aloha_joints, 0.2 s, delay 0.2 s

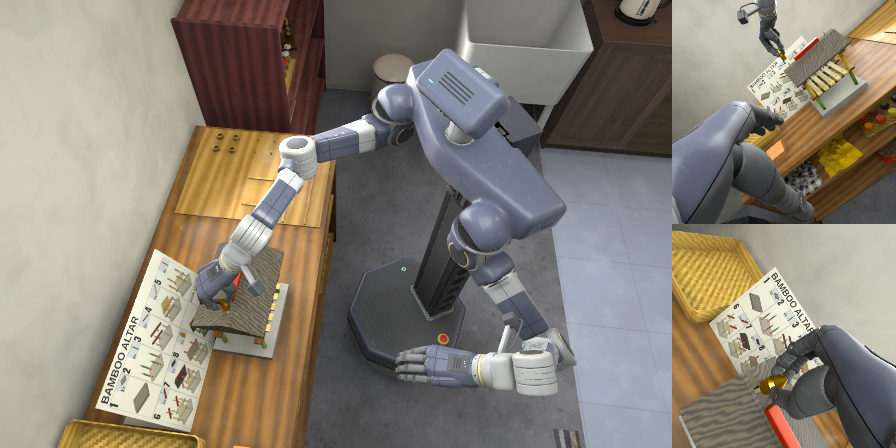R joints -11 97 -73 36 55 -79 46, 676 74 354, 0 2 -100, 100 0 0, 9, tips 15 33 124, 24 58 125, 7 58 125, -10 43 56, -22 42 51. L joints 100 70 -38 101 113 -104 -31, 313 410 395, 19 -15 -97, -77 60 -24, 96, tips 15 12 123, 21 -106 124, 4 -106 125, -13 -107 122, -28 -104 102. Torso joints 625. Base. Camera 590 567 1374, -21 -49 -85, -92 39 0
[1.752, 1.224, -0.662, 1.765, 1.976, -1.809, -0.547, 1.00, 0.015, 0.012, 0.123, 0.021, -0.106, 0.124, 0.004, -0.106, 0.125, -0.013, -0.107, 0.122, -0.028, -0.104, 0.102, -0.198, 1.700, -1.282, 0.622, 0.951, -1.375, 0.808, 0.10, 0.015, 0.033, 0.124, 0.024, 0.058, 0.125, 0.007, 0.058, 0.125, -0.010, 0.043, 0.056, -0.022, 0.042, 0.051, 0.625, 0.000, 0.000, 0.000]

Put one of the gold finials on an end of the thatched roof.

[1.752, 1.224, -0.662, 1.765, 1.976, -1.808, -0.547, 1.00, 0.015, 0.012, 0.123, 0.021, -0.106, 0.124, 0.004, -0.106, 0.125, -0.013, -0.107, 0.122, -0.028, -0.104, 0.102, -0.166, 1.664, -1.301, 0.698, 0.911, -1.350, 0.859, 0.00, 0.016, 0.040, 0.122, 0.023, 0.054, 0.124, 0.006, 0.054, 0.124, -0.010, 0.043, 0.056, -0.022, 0.042, 0.051, 0.625, 0.000, 0.000, 0.000]
